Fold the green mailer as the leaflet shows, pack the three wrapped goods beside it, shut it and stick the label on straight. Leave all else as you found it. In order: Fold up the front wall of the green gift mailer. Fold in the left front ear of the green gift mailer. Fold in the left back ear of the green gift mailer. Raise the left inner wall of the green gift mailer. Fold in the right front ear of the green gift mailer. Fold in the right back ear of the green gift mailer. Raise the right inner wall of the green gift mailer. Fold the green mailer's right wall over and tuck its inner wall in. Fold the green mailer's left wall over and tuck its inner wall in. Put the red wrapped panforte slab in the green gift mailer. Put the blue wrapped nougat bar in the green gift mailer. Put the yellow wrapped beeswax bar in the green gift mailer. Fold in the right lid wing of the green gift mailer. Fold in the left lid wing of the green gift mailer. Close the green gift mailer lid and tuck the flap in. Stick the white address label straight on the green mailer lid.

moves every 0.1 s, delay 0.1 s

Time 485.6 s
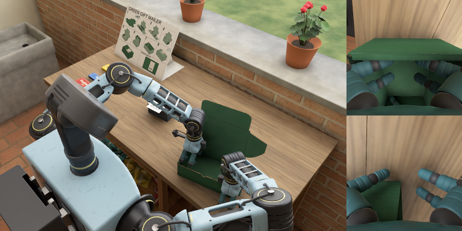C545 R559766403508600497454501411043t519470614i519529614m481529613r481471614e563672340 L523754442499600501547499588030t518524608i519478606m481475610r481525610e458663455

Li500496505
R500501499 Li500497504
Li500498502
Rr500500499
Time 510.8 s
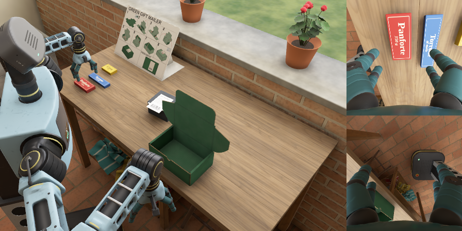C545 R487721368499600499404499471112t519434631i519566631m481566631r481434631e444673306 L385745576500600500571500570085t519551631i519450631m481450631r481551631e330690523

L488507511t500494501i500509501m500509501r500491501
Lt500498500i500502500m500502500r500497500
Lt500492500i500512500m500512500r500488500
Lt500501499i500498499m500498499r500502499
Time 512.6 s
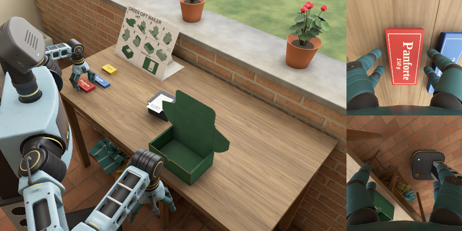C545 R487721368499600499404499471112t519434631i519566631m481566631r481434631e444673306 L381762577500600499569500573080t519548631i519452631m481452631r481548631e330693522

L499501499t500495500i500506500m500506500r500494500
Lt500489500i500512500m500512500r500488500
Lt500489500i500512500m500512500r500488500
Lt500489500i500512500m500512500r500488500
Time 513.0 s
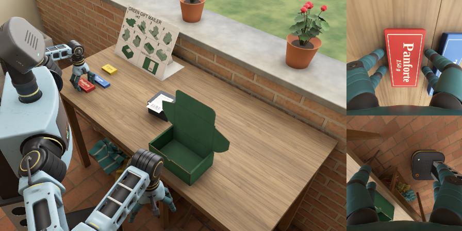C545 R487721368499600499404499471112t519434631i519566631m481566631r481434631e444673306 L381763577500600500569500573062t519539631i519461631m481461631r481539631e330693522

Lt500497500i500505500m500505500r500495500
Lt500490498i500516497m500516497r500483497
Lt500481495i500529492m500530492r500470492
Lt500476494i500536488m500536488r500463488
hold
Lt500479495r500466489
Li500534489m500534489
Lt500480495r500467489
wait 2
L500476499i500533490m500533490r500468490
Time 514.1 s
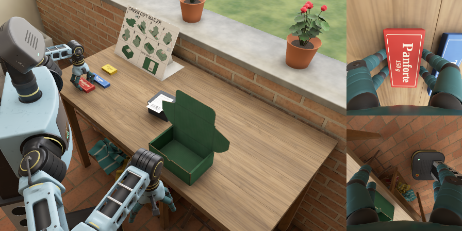C545 R487721368499600499404499471112t519434631i519566631m481566631r481434631e444673306 L381763577500600499569500573052t519534630i519466631m481466631r481534631e330693522

L501454499e495492497
L505435494e495489498
L510430488
L518432479e497481503
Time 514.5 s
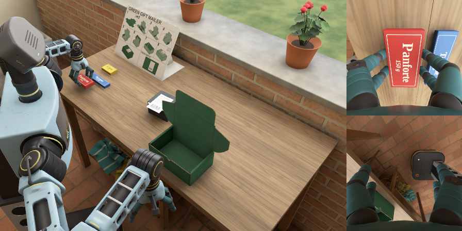C545 R487721368499600499404499471112t519434631i519566631m481566631r481434631e444673306 L381750576500600500569500573052t519533630i519466631m481466631r481534631e328690521

L525437472e498474506
L531441465e500469509
L534444462e502467511
L535445460e508468515
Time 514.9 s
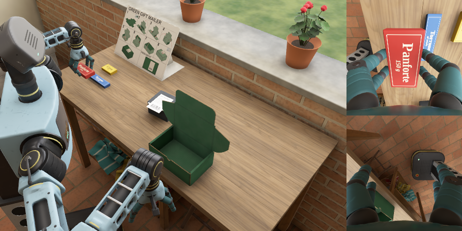C545 R487721368499600499404499471112t519434631i519566631m481566631r481434631e444673306 L389730568500600501569499573052t519533630i519466631m481466631r481534631e328682523

Re500500500 L536447459499500500500e510465515
L538451456e515471518
L540457453e522481523
L543468449e528493528
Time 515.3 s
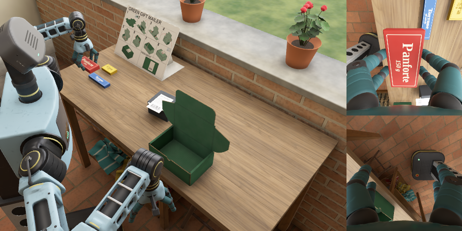C545 R487721368499600499404499471112t519434631i519566631m481566631r481434631e444673306 L402712554500600501568499573052t519533630i519466631m481466631r481534631e332673528

L544478445
L545487443
L546493441
L546497440
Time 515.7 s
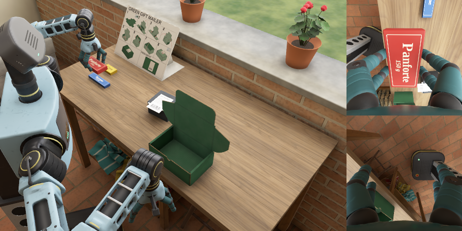C545 R487721368499600499404499471112t519434631i519566631m481566631r481434631e444673306 L415707539500600501568499573052t519533630i519466631m481466631r481534631e343671538

L547499439
L547500439499499500500
L547500439
L546500439
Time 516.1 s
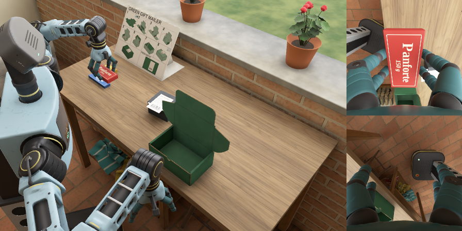C545 R487721368499600499404499471112t519434631i519566631m481566631r481434631e444673306 L430706521499600501568500573052t519533630i519466631m481466631r481534631e364671548

L546501439499500499500e589503508
L547506441
L548513443
L547522447
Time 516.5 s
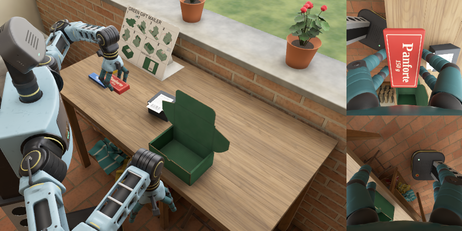C545 R487721368499600499404499471112t519434631i519566631m481566631r481434631e444673306 L444708503499600501568500573052t519533630i519466631m481466631r481534631e392673550

L547530450
L546536454
L546540456
L546541457
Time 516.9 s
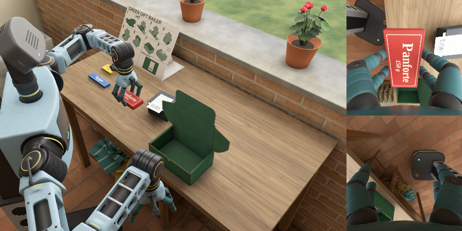C545 R488721367499600499404499471112t519434631i519566631m481566631r481434631e444673306 L461718486499600500568501573052t519533630i519466631m481466631r481534631e413677544

L547540457
L550535457
L552529457500499498500
L555522456
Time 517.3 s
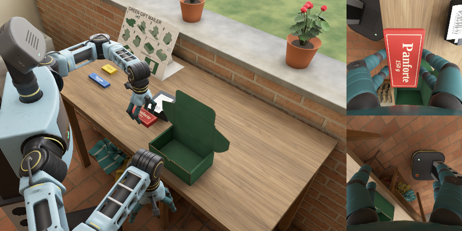C545 R487721367499600499404499471112t519434631i519566631m481566631r481434631e444673306 L475729475498600500568501573052t519533630i519466631m481466631r481534631e429682532

L557515456
L559509455
L559507456
L557511458
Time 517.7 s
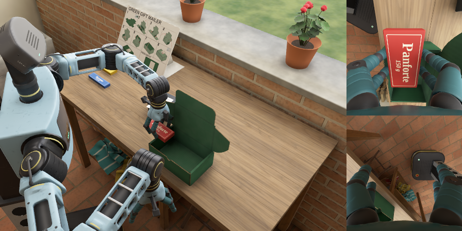C545 R488721367499600499404499471112t519434631i519566631m481566631r481434631e444673306 L496734460498600500567501574052t519533630i519466631m481466631r481534631e443683514

L552518463
L538532474
L523544486
L511553495
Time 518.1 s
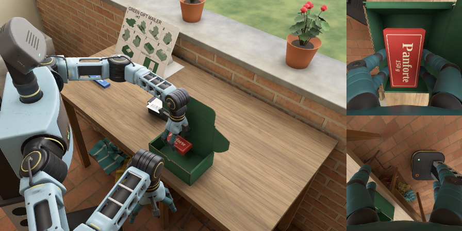C545 R488721367499600499404499471112t519434631i519566631m481566631r481434631e444673306 L509741451498600500567501574052t519533630i519466631m481466631r481534631e449685497

L504554500
L501548501t500481496
L499539501t500486498i500525494m500525494r500475494
L499525501t500495500i500509499m500509499r500491499
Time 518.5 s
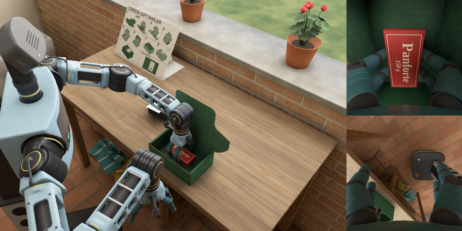C545 R487721367499600499404499471112t519434631i519566631m481566631r481434631e444673306 L511757450499600500567500574052t519534630i519466631m481466631r481534631e448692493

Lt500501500i500499500m500499500r500501500
Lt500503500i500497500m500497500r500503500
Lt500504500i500496500m500496500r500504500
hold
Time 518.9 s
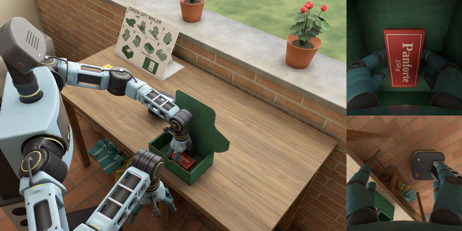C545 R487721367499600499404499471112t519434631i519566631m481566631r481434631e444673306 L511762450500600500567500574057t519536631i519463631m481463631r481536631e448693492

hold
Lt500501500
Lm500499500r500501500
Lt500501500
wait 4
L498499501
hold
hold
L498499501
hold
hold
hold
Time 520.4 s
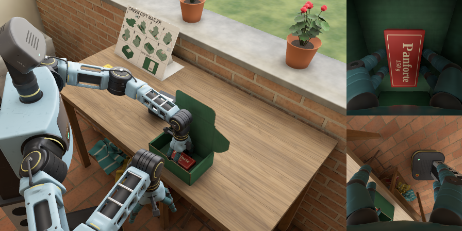C545 R487721367499600499404499471112t519434631i519566631m481566631r481434631e444673306 L511762450500600500567500574062t519539631i519461631m481461631r481539631e448693493

L498476500
L497453500
L495433501
L490429504
L476440514
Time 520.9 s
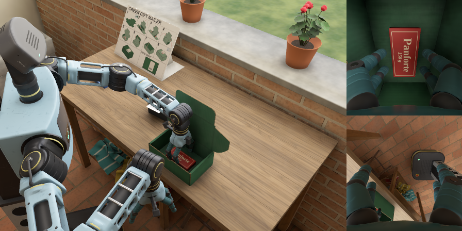C545 R487721367499600499404499471112t519434631i519566631m481566631r481434631e444673306 L510745450501600500567499574063t519539631i519461631m481461631r481539631e449686497

L460457526
L447474537
L439486543
L437492546
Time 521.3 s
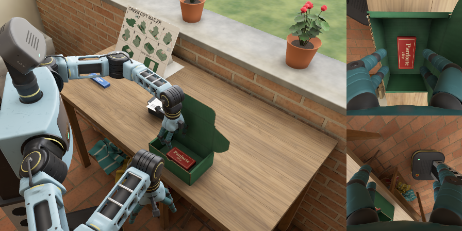C545 R487721367499600499404499471112t519434631i519566631m481566631r481434631e444673306 L497734459502600500567499574063t519539631i519461631m481461631r481539631e443683515

L436495547
L439496550
L442497554
L447497559
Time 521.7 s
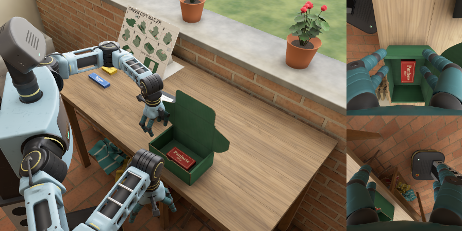C545 R487721367499600499404499471112t519434631i519566631m481566631r481434631e444673306 L480733472502600500567499574063t519539631i519461631m481461631r481539631e428683533

L450498562e436493544
L453499564e433490538
L454500564
L455500565
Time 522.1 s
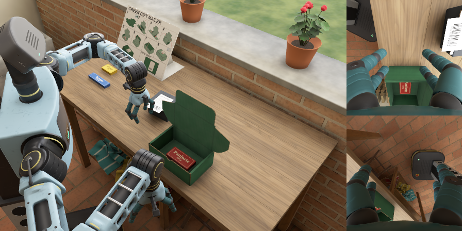C545 R487721367499600499404499471112t519434631i519566631m481566631r481434631e444673306 L463732493502600500567499574063t519539631i519461631m481461631r481539631e407681546

L455499565
L455499565500501501500
L455499565
L455500564
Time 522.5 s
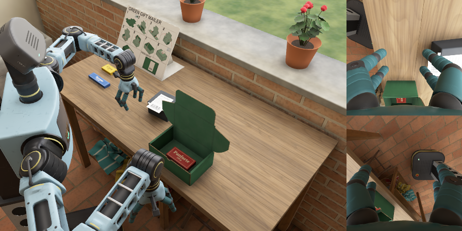C545 R487721367499600499404499471112t519434631i519566631m481566631r481434631e444673306 L452732511501600499568500574063t519539631i519461631m481461631r481539631e382677551

L455501565
L455502564
L455504564
L456507564501500501500
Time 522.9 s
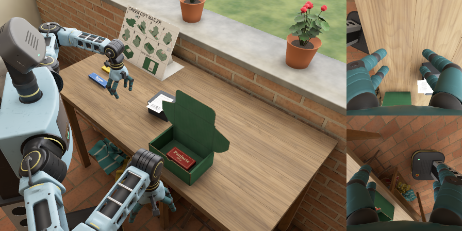C545 R487721368499600499404499471112t519434631i519566631m481566631r481434631e444673306 L438733531501600499568500573063t519539631i519461631m481461631r481539631e361672547

L457510564e459490482
L457513564e467493483
L458515564e473494485
L458516564e478496487
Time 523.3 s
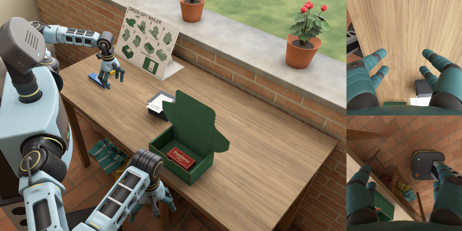C545 R487721368499600499404499471112t519434631i519566631m481566631r481434631e444673306 L425736551500600499568500573063t519539631i519461631m481461631r481539631e349669541

L458516563t500499500
L457517563
L458517563
L458517563
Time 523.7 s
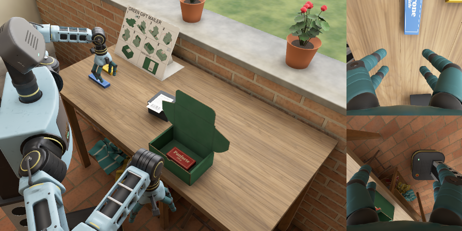C545 R487721368499600499404499471112t519434631i519566631m481566631r481434631e444673306 L412741571500600499568501573062t519539631i519461631m481461631r481539631e345668539

L460517560e504503503
L471512544e504504503
L482507525e501504501
hold
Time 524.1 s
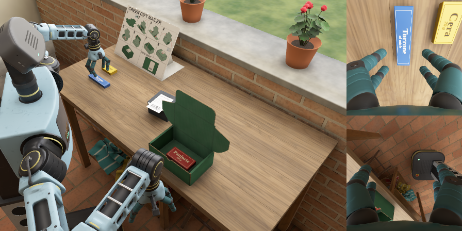C545 R487721368499600499404499471112t519434631i519566631m481566631r481434631e444673306 L401746588501600499568501573062t519539631i519461631m481461631r481539631e346669540

hold
hold
hold
hold
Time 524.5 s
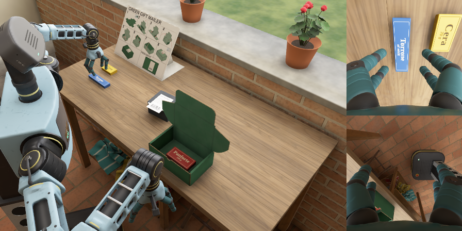C545 R487721368499600499404499471112t519434631i519566631m481566631r481434631e444673306 L400747589500600500568500573062t519539631i519461631m481461631r481539631e346669540

hold
L500499499
L501499498
hold
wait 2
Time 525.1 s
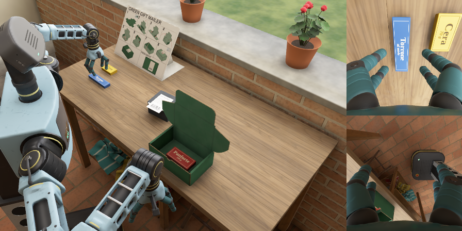C545 R487721368499600499404499471112t519434631i519566631m481566631r481434631e444673306 L400746589500600500568500573062t519539631i519461631m481461631r481539631e346669540

hold
L496520498500501500500t500501500
L492538497
L492548497
L494543497
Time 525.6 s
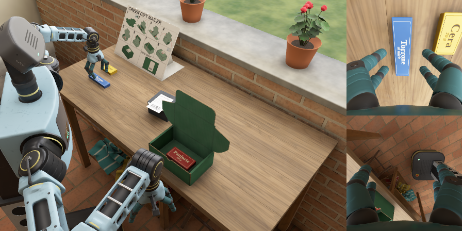C545 R487721368499600499404499471112t519434631i519566631m481566631r481434631e444673306 L399755588500600499569500573063t519539631i519461631m481461631r481539631e347670541

L496529498
hold
hold
Lt500494500i500506500m500506500r500494500
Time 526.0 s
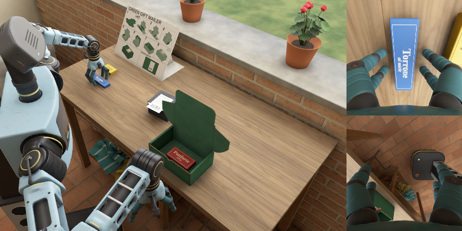C545 R487721368499600499404499471112t519434631i519566631m481566631r481434631e444673306 L398763588500600500569500573063t519539631i519461631m481461631r481539631e349671542

Lt500488500i500512500m500512500r500488500
Lt500488500i500512500m500512500r500488500
Lt500488500i500512500m500512500r500488500
Lt500497499i500505499m500505499r500495499
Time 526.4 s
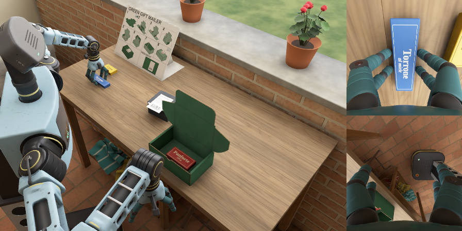C545 R487721368499600499404499471112t519434631i519566631m481566631r481434631e444673306 L398763588500600500569500573039t519527631i519472631m481472631r481528631e349671542

Lt500490497i500517495m500516495r500483495
Lt500481494i500529489m500528489r500472489
Lt500477492i500535485m500534485r500466485
Li500534485
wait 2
L500476499
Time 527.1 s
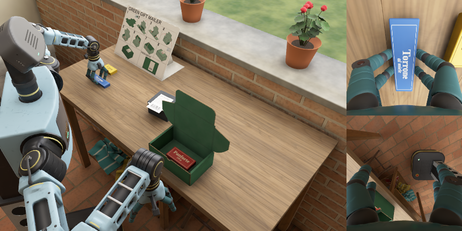C545 R487721368499600499404499471112t519434631i519566631m481566631r481434631e444673306 L398763588500600500569500573034t519524630i519475631m481475630r481525631e349671542

L502453497e484495490
L508438488e480493487
L515438475e481494487
L525452460
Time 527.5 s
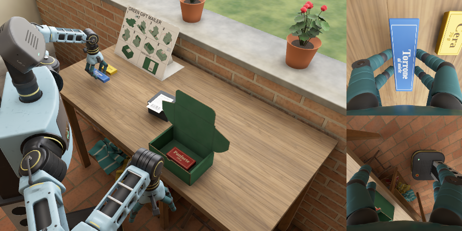C545 R487721368499600499404499471112t519434631i519566631m481566631r481434631e444673306 L400748585500600500569500573034t519524630i519475631m481475630r481525631e344669539

L533466449
L539478442
L542483438
L542485436e511503508
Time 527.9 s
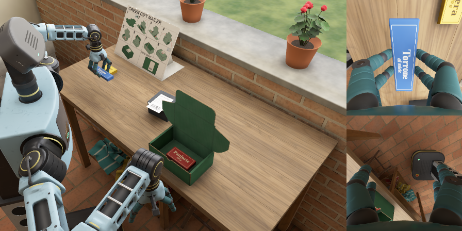C545 R487721368499600499404499471112t519434631i519566631m481566631r481434631e444673306 L413738567500600501569500573034t519524630i519475631m481475630r481525631e343667538

L542486435e518508512
L542487436
L543488436
L543489436
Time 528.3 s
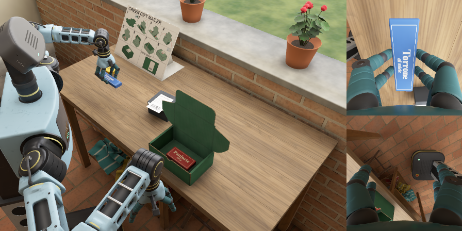C545 R487721368499600499404499471112t519434631i519566631m481566631r481434631e444673306 L425735550500600501569500573034t519524630i519475631m481475630r481525631e350669542

L542491435
L542493434
L542495434
L542497435
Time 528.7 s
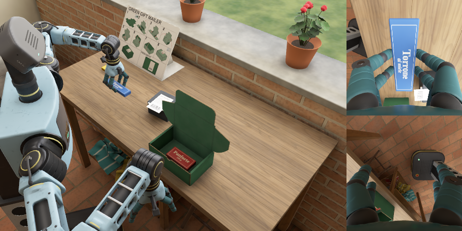C545 R487721368499600499404499471112t519434631i519566631m481566631r481434631e444673306 L440732528500600501569500573034t519524630i519475631m481475630r481525631e365673548

L542499435
L542499435
L542500435e576515497
L542500435
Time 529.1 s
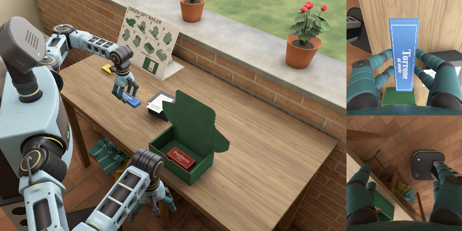C545 R487721368499600499404499471112t519434631i519566631m481566631r481434631e444673306 L454732508500600500569500573034t519524630i519475631m481475630r481525631e387679550

L542500435
L542499435
L542500435
L543500437
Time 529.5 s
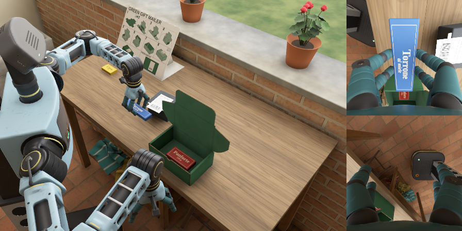C545 R487721367499600499404499471112t519434631i519566631m481566631r481434631e444673306 L466733491499600500569500573034t519524630i519475631m481475630r481525631e412682544

L545500438
L549501442
L553502445
L556503449
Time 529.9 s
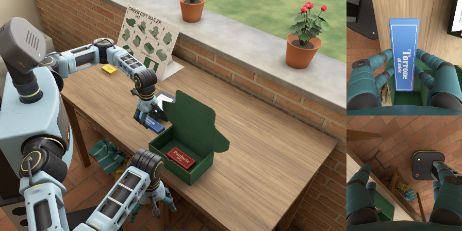C545 R487721367499600499404499471112t519434631i519566631m481566631r481434631e444673306 L481733472499600500569501573034t519524630i519475631m481475630r481525631e432684529

L558504452
L560504454
L559507457
L551518464
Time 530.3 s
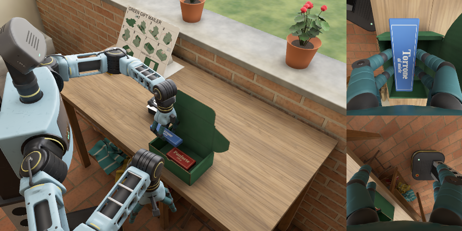C545 R488721367499600499404499471112t519434631i519566631m481566631r481434631e444673306 L502735455498600500569501573034t519524630i519475631m481475630r481525631e445683510

L539532474
L525545486
L513551496
L506547501
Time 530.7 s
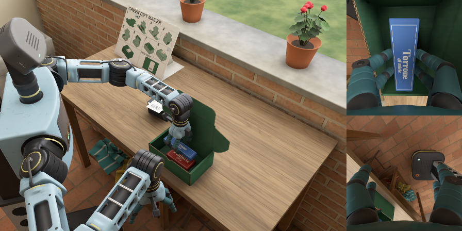C545 R488721367499600499404499471112t519434631i519566631m481566631r481434631e444673306 L510746450498600500569501573034t519524630i519475631m481475630r481525631e449687495

L501540503t500484495i500526490m500525491r500474490
L500526502t500494499i500509498m500509498r500491498
Lt500501500i500499500m500499500r500501500
Lt500503500i500497500m500497500r500503500
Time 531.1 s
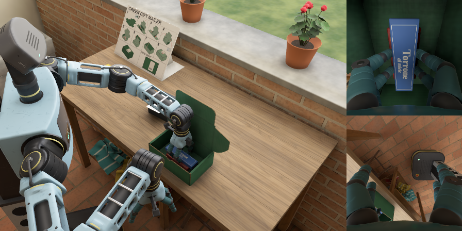C545 R488721367499600499404499471112t519434631i519566631m481566631r481434631e444673306 L511757450499600500569501573036t519525630i519473631m481474631r481526631e448691493

Lt500504500i500496500m500496500r500504500
Lt500503500
Lr500503500
Lt500502500i500498500m500498500
Lr500502500
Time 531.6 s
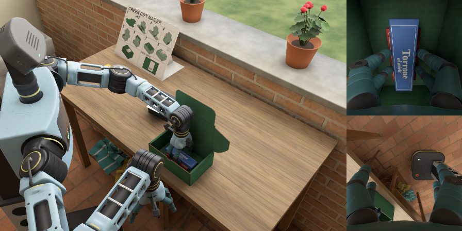C545 R488721367499600499404499471112t519434631i519566631m481566631r481434631e444673306 L511757450500600500569500573046t519530630i519469631m481469631r481531631e448692494

hold
Lt500501500
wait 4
L498499501
L497499502
hold
hold
